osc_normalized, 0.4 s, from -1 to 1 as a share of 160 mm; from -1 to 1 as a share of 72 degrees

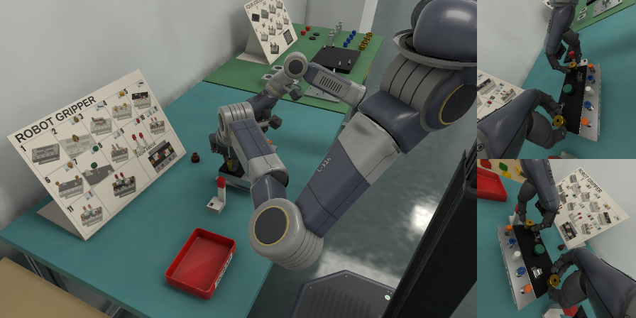R 473 -81 101, 0 0 -100, 80 60 0, 24, tips 13 27 124, 24 67 125, 6 65 125, -10 43 57, -22 42 51. L 473 79 101, 0 1 -100, -65 76 1, 23, tips 17 -28 124, 23 -65 125, 6 -66 125, -10 -42 56, -22 -41 51. Base. Camera 125 748 701, 35 -71 -62, -90 -44 1

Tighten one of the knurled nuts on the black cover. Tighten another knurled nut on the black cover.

[0.001, -0.003, 0.000, -0.001, -0.002, 0.613, 0.50, 0.000, 0.000, 0.000, 0.000, 0.000, 0.000, 0.000, 0.008, 0.000, 0.000, 0.000, 0.000, 0.000, 0.000, 0.000, 0.002, -0.004, 0.004, -0.004, -0.001, 0.617, 0.52, 0.000, 0.000, 0.000, 0.000, -0.007, -0.003, 0.000, 0.000, 0.000, 0.000, 0.000, 0.000, 0.000, 0.000, 0.000, 0.000, 0.000, 0.000]
